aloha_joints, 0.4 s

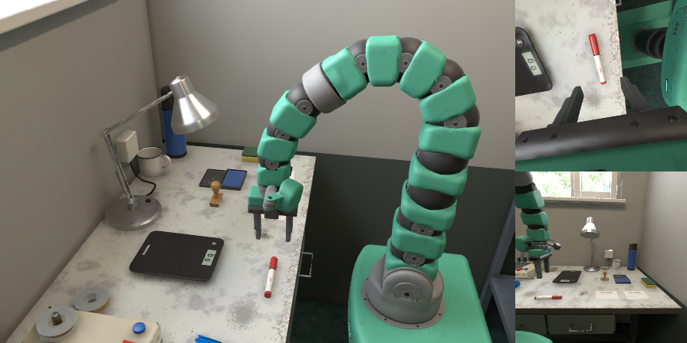R joints 7 -1 5 33 -13 17 -90, 339 -43 151, -1 0 -100, -100 -4 1, 60. Torso joints 212. Camera 215 813 840, 16 -84 -51, -98 -18 0
[0.117, -0.025, 0.087, 0.584, -0.225, 0.301, -1.570, 0.55, 0.212]

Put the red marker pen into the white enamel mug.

[0.117, -0.025, 0.089, 0.584, -0.231, 0.301, -1.565, 0.55, 0.169]
